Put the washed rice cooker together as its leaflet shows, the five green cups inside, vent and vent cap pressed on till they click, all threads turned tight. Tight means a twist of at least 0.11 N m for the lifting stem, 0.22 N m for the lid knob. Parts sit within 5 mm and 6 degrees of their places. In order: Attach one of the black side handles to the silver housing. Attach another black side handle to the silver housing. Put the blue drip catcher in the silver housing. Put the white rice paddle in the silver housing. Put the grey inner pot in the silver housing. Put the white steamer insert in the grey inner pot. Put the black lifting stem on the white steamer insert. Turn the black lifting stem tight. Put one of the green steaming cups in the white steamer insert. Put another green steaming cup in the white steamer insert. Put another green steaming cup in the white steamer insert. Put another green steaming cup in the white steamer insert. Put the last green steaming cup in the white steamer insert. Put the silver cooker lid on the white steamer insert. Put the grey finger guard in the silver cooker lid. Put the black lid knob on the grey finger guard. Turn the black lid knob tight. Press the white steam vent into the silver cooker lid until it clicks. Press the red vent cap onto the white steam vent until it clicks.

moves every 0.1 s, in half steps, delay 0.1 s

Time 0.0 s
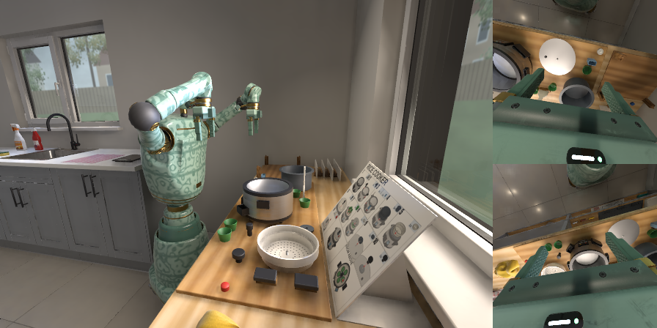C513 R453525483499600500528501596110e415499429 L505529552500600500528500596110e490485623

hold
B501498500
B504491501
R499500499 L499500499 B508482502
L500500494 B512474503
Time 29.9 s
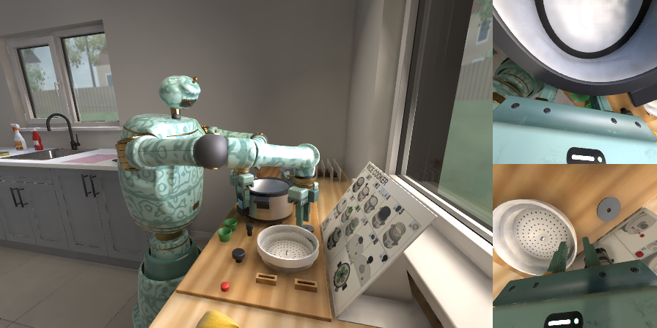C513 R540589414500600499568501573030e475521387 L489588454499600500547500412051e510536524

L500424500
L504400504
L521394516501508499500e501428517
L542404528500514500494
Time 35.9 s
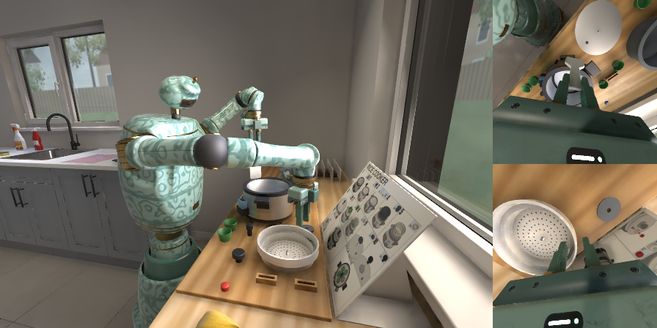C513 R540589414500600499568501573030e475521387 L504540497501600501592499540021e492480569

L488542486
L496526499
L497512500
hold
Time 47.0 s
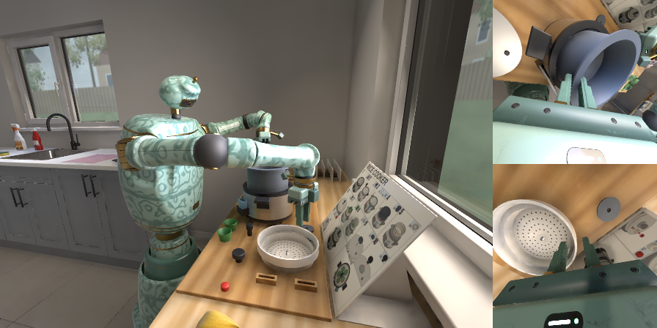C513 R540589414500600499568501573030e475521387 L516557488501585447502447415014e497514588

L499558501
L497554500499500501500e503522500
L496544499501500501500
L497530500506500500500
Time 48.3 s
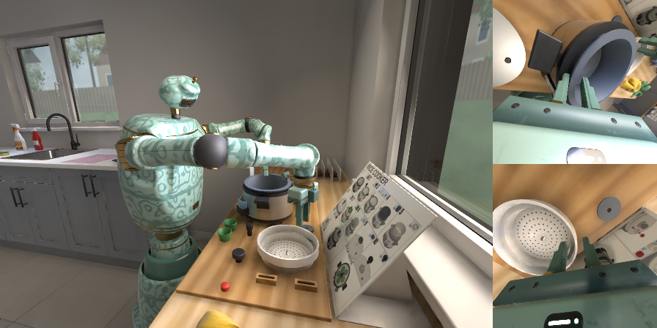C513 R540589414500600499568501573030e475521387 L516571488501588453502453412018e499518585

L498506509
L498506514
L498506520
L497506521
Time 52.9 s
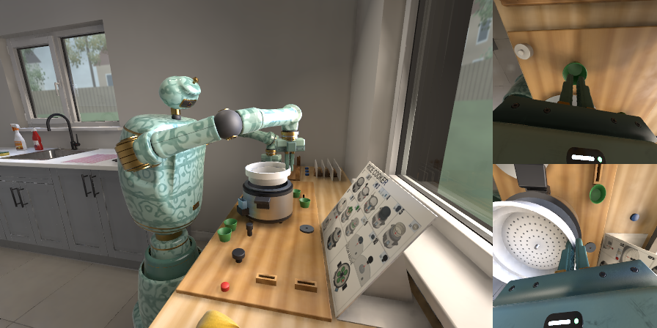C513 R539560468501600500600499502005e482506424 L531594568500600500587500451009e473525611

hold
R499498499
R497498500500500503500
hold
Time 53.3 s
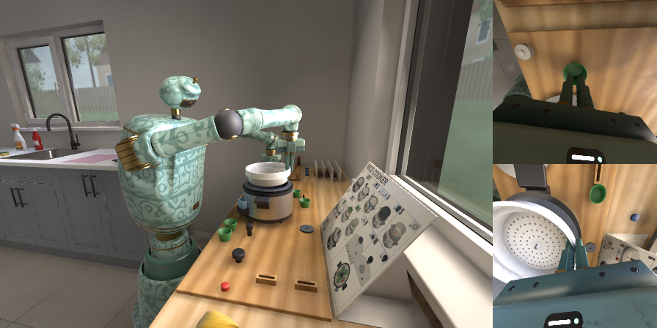C513 R539560468500600500600500503005e482506424 L531594568500600500587500451009e473525611

hold
R499498499
hold
R497502500e501512496
R496508504503500500500e504514493
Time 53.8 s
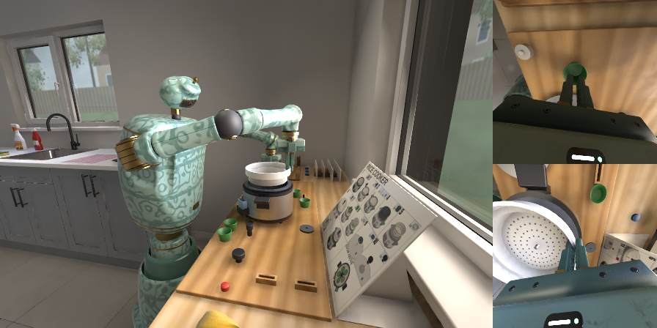C513 R539560468500600500600500503005e482507424 L531594568500600500587500451009e473525611

R497512503
R497514500
R499522499
R499530499
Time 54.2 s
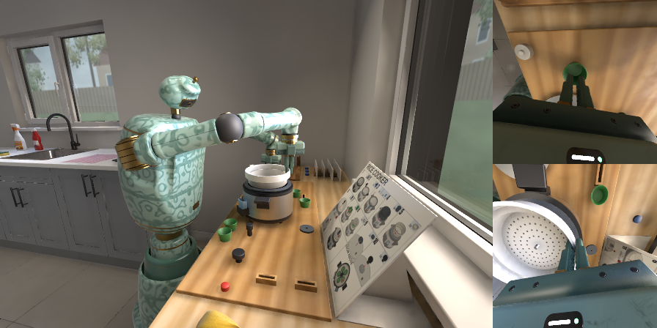C513 R539564469500600501600500503005e483510422 L531594568500600500587500451009e473525611

R499536499
R499534499
R497522500
hold
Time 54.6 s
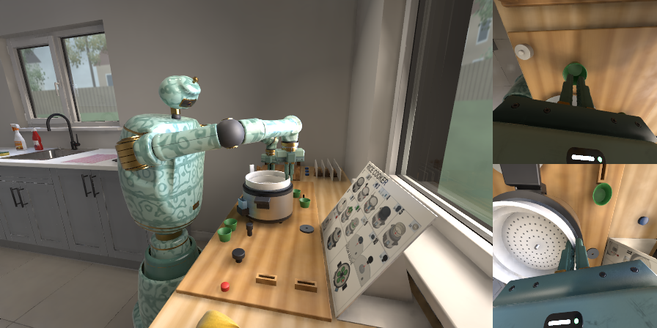C513 R539570469499600501600500502005e483513422 L531594568500600500587500451009e473525611

L500500500
hold
R499504501500500500511
hold
hold
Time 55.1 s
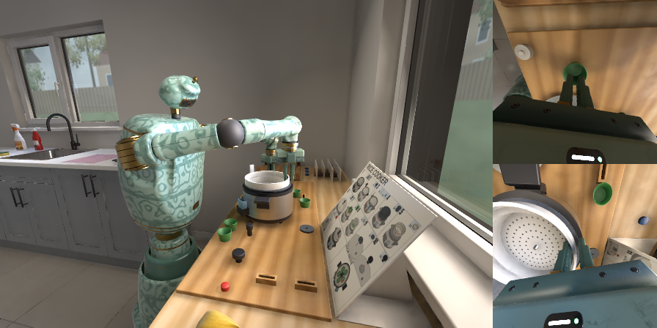C513 R539570469500600501600500503016e483513422 L531594568500600500587500451009e473525610

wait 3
R499472499
R496442496501502499500
R478426477501514499500
R454432456500528500500
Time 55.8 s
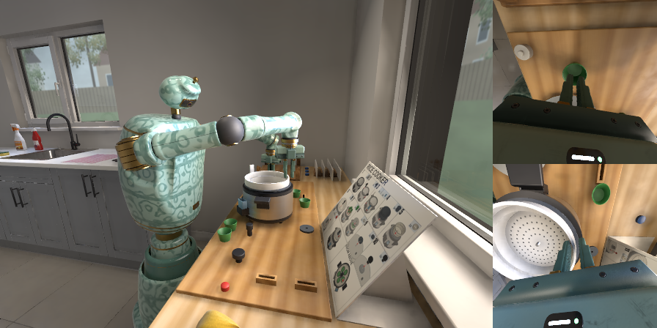C513 R539565468500600501600500502016e483510422 L531594568500600500587500451009e473525611

R430456431500540500500
R411486417499548501524
R407504413500550503500
R411514414500550503500
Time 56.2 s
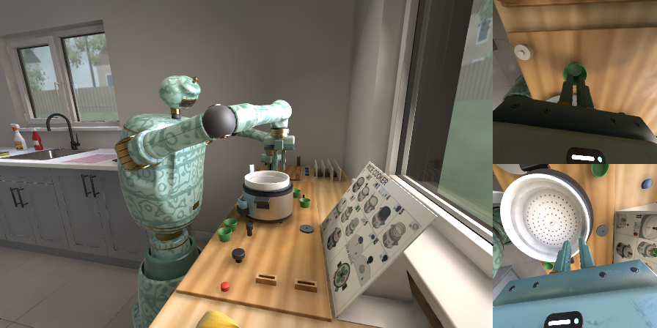C513 R525556455501600501597499475025e477503401 L531594568500600500587500451009e473525611

R417534422499550504500e456530403
R426556430497552503500
R436580439497552503500
R445596447500550503500
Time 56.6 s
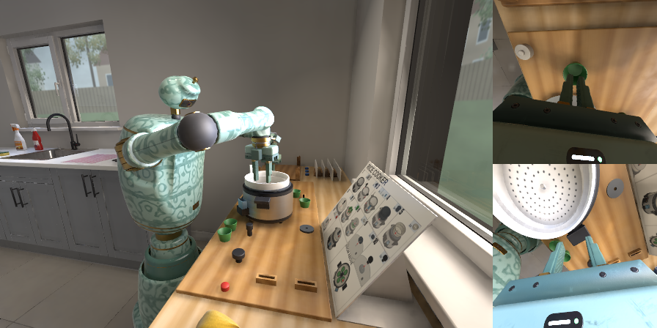C513 R507563439501600500581499441040e467509379 L531594568500600500587500451009e473525611

R451606456500546503500
R459604462500542503500
R475582477499526501500
R490554491499510501500
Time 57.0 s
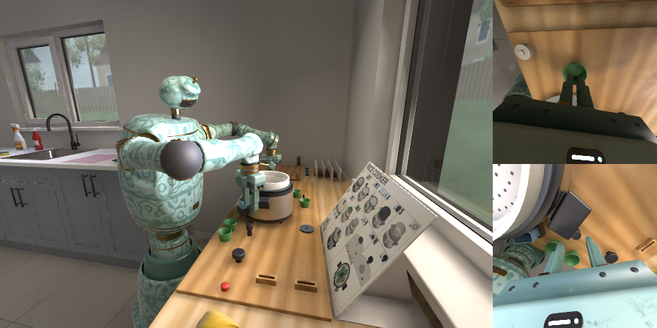C513 R497584429500600500556500417040e460523368 L531594568500600500587500451009e473525611

R496528499500502500500
R497512500
R499504499
hold
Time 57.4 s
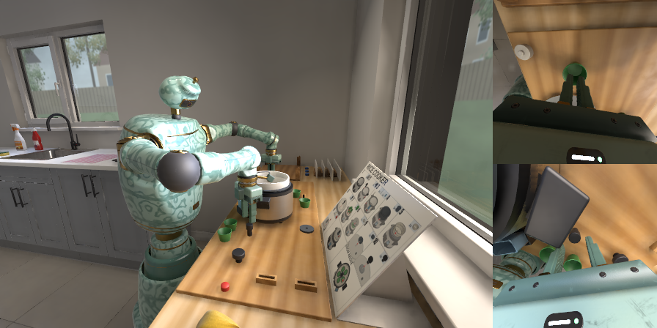C513 R495592428499600500553500415040e459527367 L531594568500600500587500451009e473525611

hold
hold
R499506501
R499516501
R500530500
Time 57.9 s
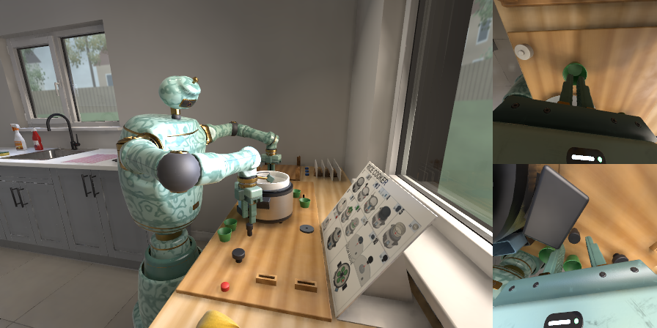C513 R495593428499600500553500415040e459528367 L531594568500600500587500451009e473525611

R500538500
R499532501499500499500
R499522501
hold
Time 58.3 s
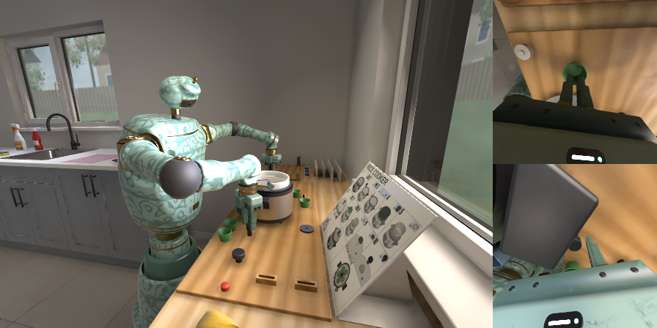C513 R495600428500600499553500415040e460532367 L531594568500600500587500451009e473525611

hold
hold
R500500500500500500471
hold
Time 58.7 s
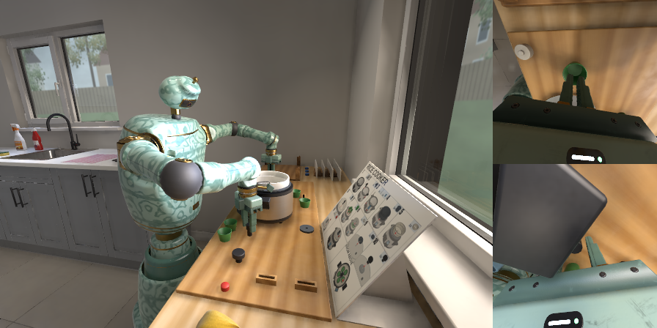C513 R495601428500600499553499415040e460532367 L531594568500600500587500451009e473525611

hold
hold
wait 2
R499468499
R499432499500496500500
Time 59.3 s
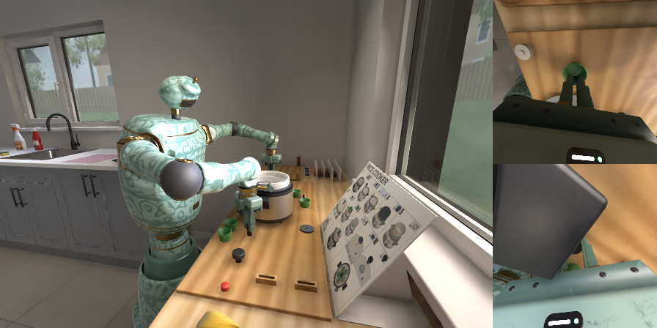C513 R495599428500600499553499415024e460531367 L531594568500600500587500451009e473525611

R499400501500476500500
R499380504499452501500
R500370506499430501500
R503370508499418501500
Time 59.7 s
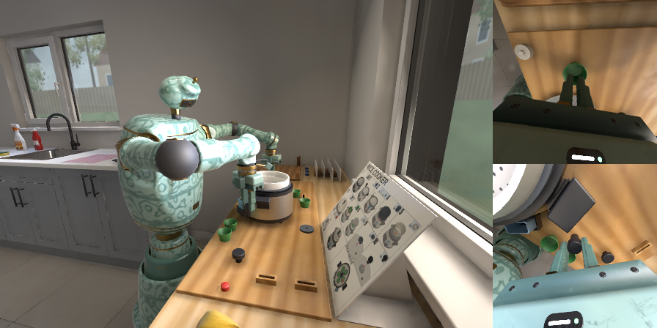C513 R496579428500600499572499430024e459520367 L531594568500600500587500451009e473525611

R510386522500412503500
R519408542500410503500
R533440568500412500500
R544466588500412500500
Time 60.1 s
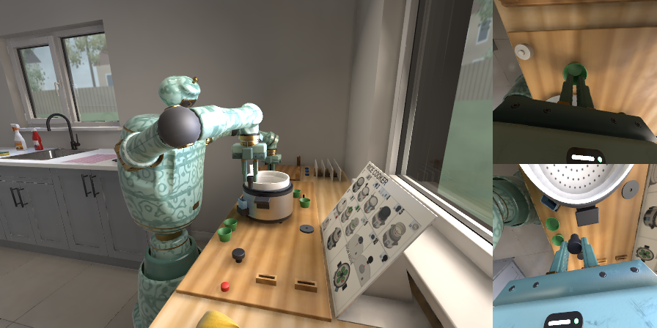C513 R499556435499600499599500488024e460504373 L531594568500600500587500451009e473525611

R553488605500412500500
R558504612501412499500
R553522608501418499500
R547538594501426499500
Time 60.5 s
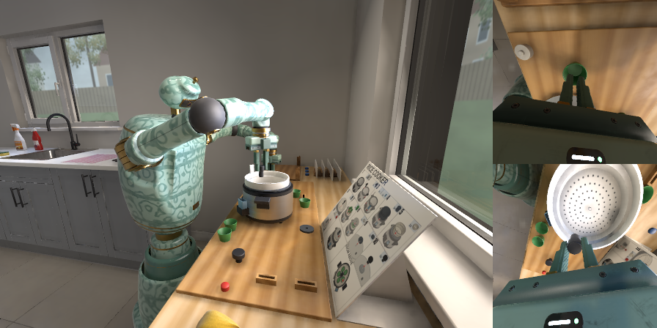C513 R511555457499600499587502550024e472499393 L531594568500600500587500451009e473525611

R530544559501454499500
R513542525501482499500
R502528504
R499514499501498499500
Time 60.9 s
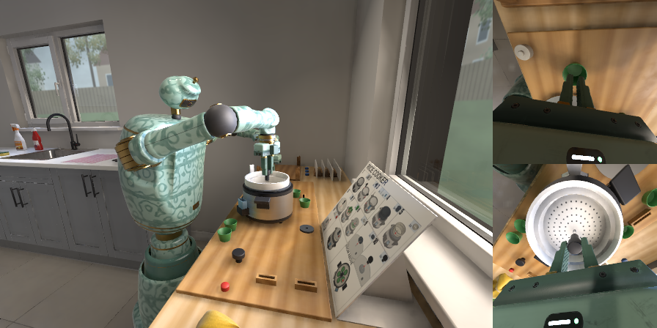C513 R516564467499600499569501572024e479504407 L531594568500600500587500451009e473525611

R500504500
hold
hold
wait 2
R497504503
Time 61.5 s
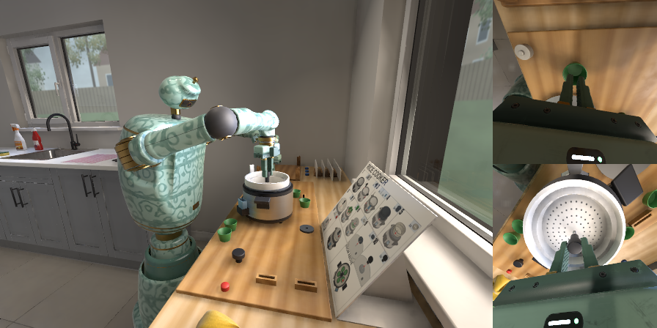C513 R516564467500600499568501573024e479504406 L531594568500600500587500451009e473525611

R496510504501500499500
R496514502
R499514499
R500512497
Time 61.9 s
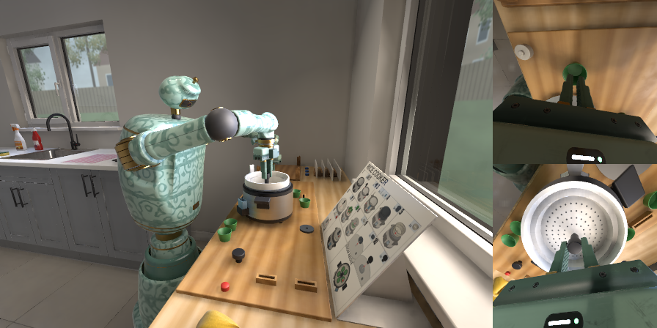C513 R516567468500600500568500573024e479505406 L531594568500600500587500451009e473525611

R501510499
R500510500
R497510500
hold
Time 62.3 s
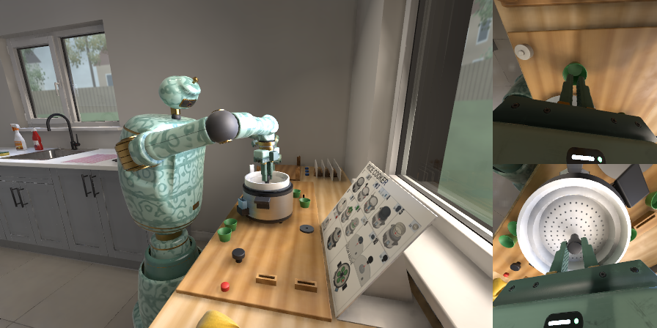C513 R516569468500600500568500573024e479507406 L531594568500600500587500451009e473525611

hold
hold
hold
R500502500
R500504500
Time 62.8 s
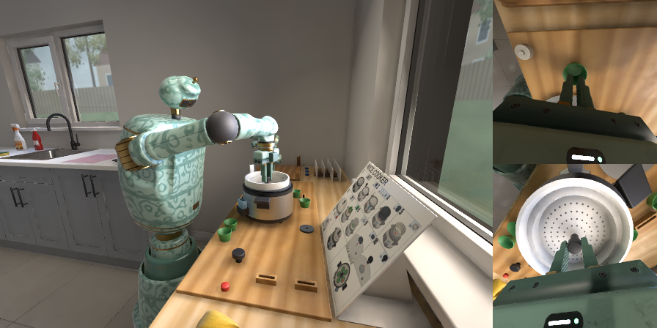C513 R516570468500600500568500573024e480507406 L531594568500600500587500451009e473525611

R500506500
R499506501500508500500
R500504500499546499500
R500504500500588500500
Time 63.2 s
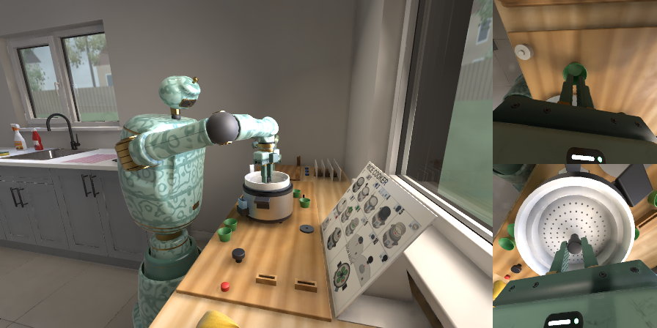C513 R516571468500600500573500568024e480508406 L531594568500600500587500451009e473525611

R499504499500608500500e504522496
R499504499499614499500
R499504501500614500500
R499504501500614500500
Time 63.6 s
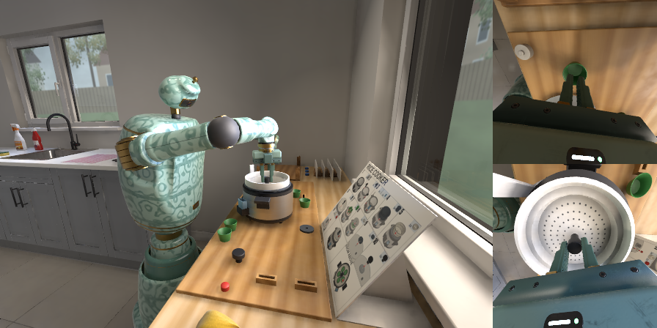C513 R516571468500600499600500497024e480511405 L531594568500600500587500451009e473525610

R499504501500614500500
R500504500500614500500
R500504500500614500500
R500504500500614500500e504530498
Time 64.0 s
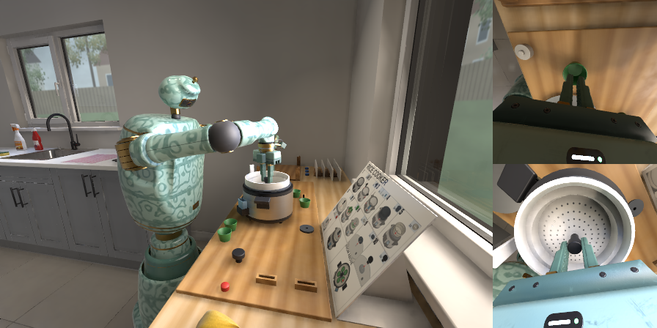C513 R516571468500600499556499417024e481514405 L531594568500600500587500451009e473525610

R499504501500614500500
R499504501500614500500
R499504501500614500500
R499504501500614500500
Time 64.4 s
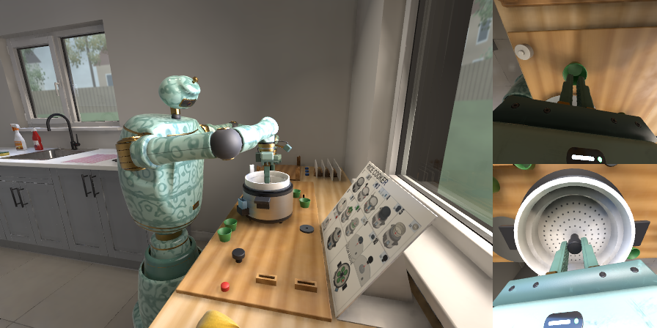C513 R516571468500600499486498401024e482519405 L531594568500600500587500451009e473525611

R501504501500614500500
R501504501501614501500
R501504501500612500500
R499504501500612500500e502536504
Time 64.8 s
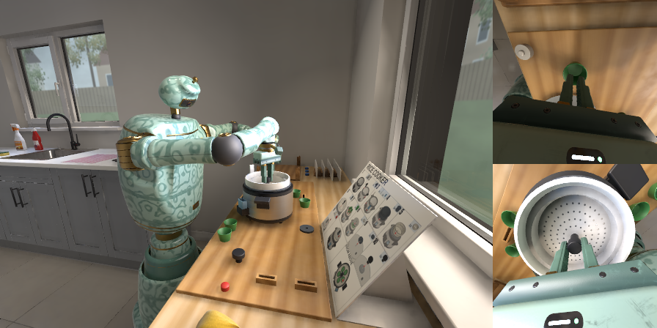C513 R516571468499600499417499444024e482523406 L531594568500600500587500451009e473525611

R499504501501614501500
R500504503501614501500
R501504501500614500500e500520503
R500504500500614500500
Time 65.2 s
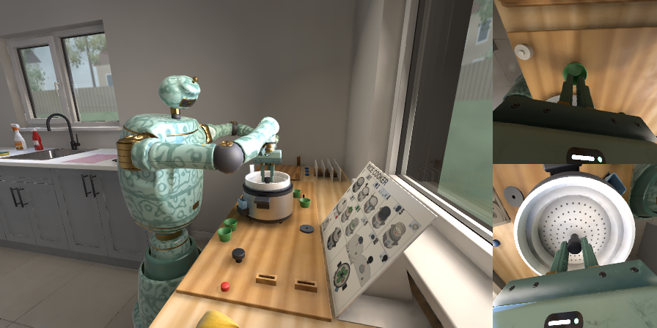C513 R516571469499600499403500524024e482529407 L531594568500600500587500451009e473525610

R500504500501614501500
R501504501501606499500
R501504501501568499500
R499504501
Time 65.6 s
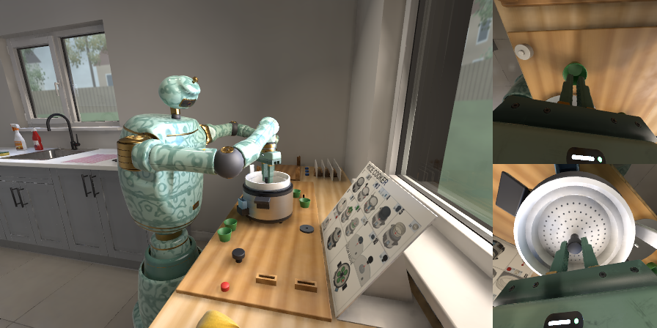C513 R516571469500600500448500585024e482533408 L531594568500600500587500451009e473525610

hold
hold
R499502501500454500512
R499500501499406499500
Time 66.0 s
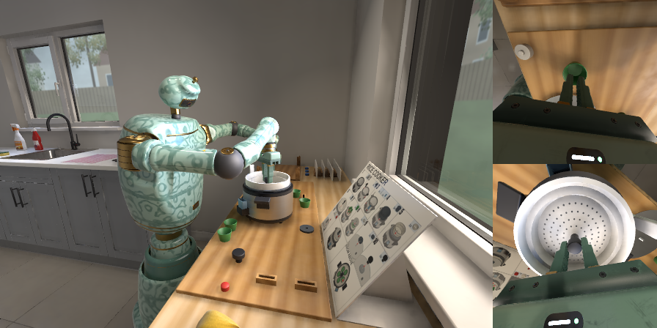C513 R516571469500600500449500586024e482534408 L531594568500600500587500451009e473525610

R500498500499386499500
R499494499500386500500
R499494499500388500500
R500498500500388500500
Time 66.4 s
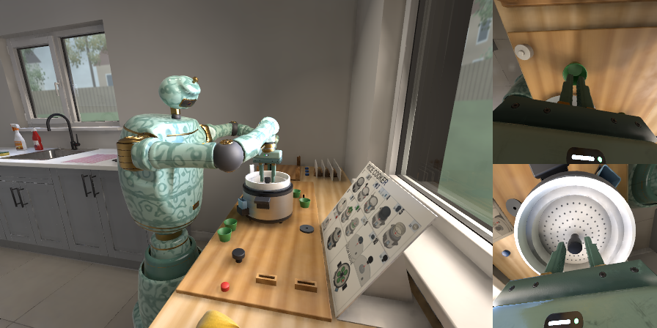C513 R516571469500600499402500520036e482528407 L531594568500600500587500451009e473525611

R499500501500386500500
R499498499500386500500
R499498499500388500500
R499498499500388500500e499484499
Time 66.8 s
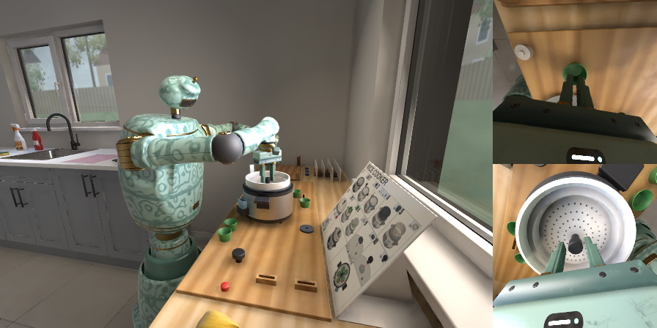C513 R516571468500600499420499440036e482522406 L531594568500600500587500451009e473525611

R499498501500388500500
R499500501500386500500
R500498500500386500500
R499498499500388500500
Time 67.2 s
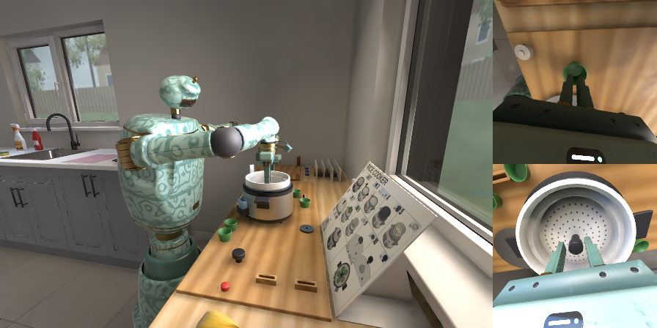C513 R516571468500600499502499400036e481516406 L531594568500600500587500451009e473525611

R499498499500388500500
R497500500500386500500
R499498501500386500500
R500498500500388500500
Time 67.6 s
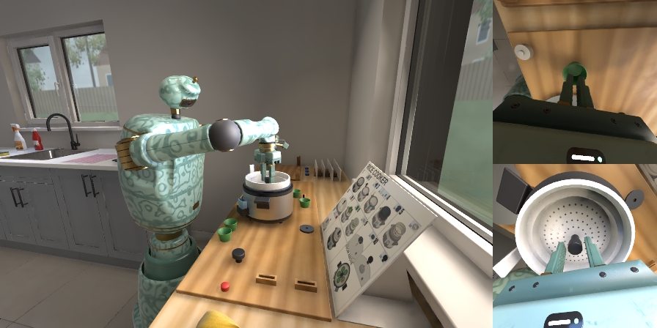C513 R516571468500600499569499428036e481513406 L531594568500600500587500451009e473525610

R500498500500388500500
R499500499500386500500e500494503
R500498500500386500500
R499500499500388500500
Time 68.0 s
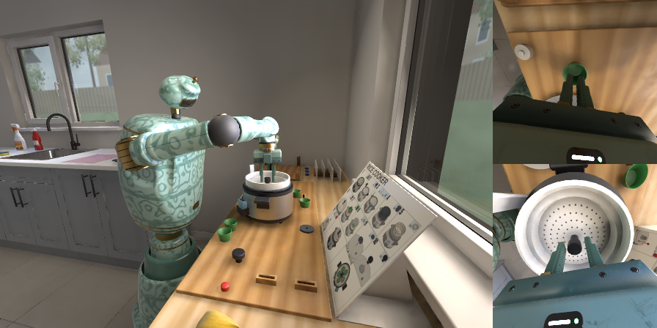C513 R517571468500600499599500514036e480509406 L531594568500600500587500451009e473525610

R497500500500386500500
R499498501500402500475
R500500500499480501500
R500502500500564500500
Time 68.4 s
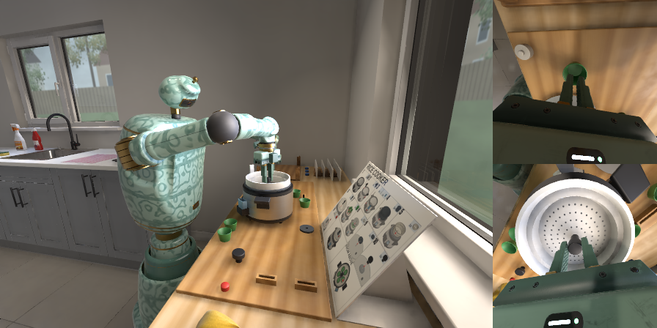C513 R516571468500600499573500568025e480507407 L531594568500600500587500451009e473525610

R497502500500606500500
R499504499500616500500
R499504499501616501500e504520496
R499504499501614501500
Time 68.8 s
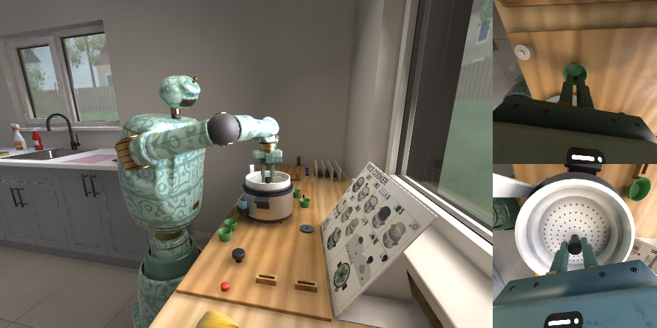C513 R517571468500600499600500500024e480509407 L531594568500600500587500451009e473525610

R497504500500616500500
R497504500500616500500
R497504500501614501500e504526496
R499504499501614501500
